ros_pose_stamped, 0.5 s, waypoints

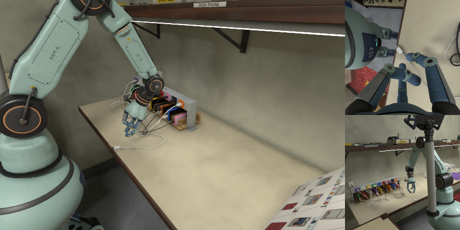R 294 39 79, -46 23 -86, 81 -29 -51, 27, tips 0 29 103, 15 9 147, -15 9 147. Base. Camera 7 -655 536, 55 70 -46, 79 -62 1
pose: {position: {x: 0.2942, y: 0.0385, z: 0.0785}, orientation: {x: -0.792, y: -0.549, z: 0.127, w: 0.236}}
gripper: {position: 0.0268}
thumb: {thumb_x: 0.0000, thumb_y: 0.0289, thumb_z: 0.1026}
index: {index_x: 0.0152, index_y: 0.0088, index_z: 0.1466}
middle: {middle_x: -0.0155, middle_y: 0.0088, middle_z: 0.1469}
base: {forward: 0.0000, left: 0.0000, turn_left: 0.000}

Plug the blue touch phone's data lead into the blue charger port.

pose: {position: {x: 0.2843, y: 0.0347, z: 0.0510}, orientation: {x: -0.832, y: -0.448, z: 0.151, w: 0.291}}
gripper: {position: 0.0266}
thumb: {thumb_x: 0.0000, thumb_y: 0.0296, thumb_z: 0.1025}
index: {index_x: 0.0155, index_y: 0.0088, index_z: 0.1472}
middle: {middle_x: -0.0154, middle_y: 0.0087, middle_z: 0.1469}
base: {forward: 0.0001, left: 0.0000, turn_left: 0.000}
